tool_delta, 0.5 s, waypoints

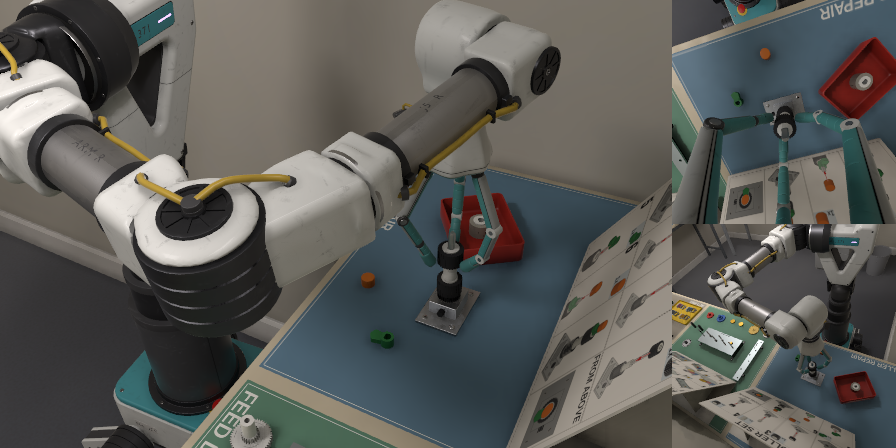R 108 595 670, 0 100 0, 97 0 24, 38, tips 0 -25 199, 22 13 199, -22 12 199. Camera 1476, -4 62 78, 100 7 0

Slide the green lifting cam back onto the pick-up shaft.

R500500479499500500496t500502500i498499500m502500500
